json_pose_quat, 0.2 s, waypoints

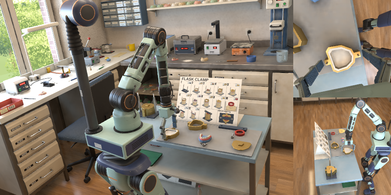R 378 15 28, 0 0 -100, -99 -14 0, 138. Base. Camera -885 -972 893, 69 62 -36, 62 -77 -13
{"arm": {"position": [0.378, 0.015, 0.028], "rotation": [0.003, 0.757, -0.654, 0.000], "gripper": 0.138}, "base": [0.000, 0.000, 0.000]}

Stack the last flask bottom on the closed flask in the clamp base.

{"arm": {"position": [0.378, 0.016, 0.028], "gripper": 0.114}}
